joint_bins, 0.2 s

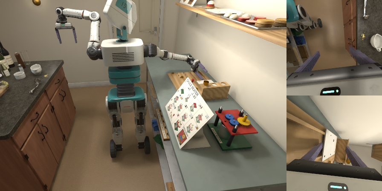R joints 62 28 103 55 36 69 13, 83 -777 78, -89 -33 -32, -33 -1 94, 100. L joints 138 -9 93 86 43 97 101, 329 501 384, 0 0 -100, 0 100 0, 128. Torso joints 397. Base. Camera -1302 -12 835, 82 -9 -56, -12 -99 -1

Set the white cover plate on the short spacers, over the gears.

124 129 131 129 130 124 129 198 128 128 128 128 128 128 128 255 128 128 128 128
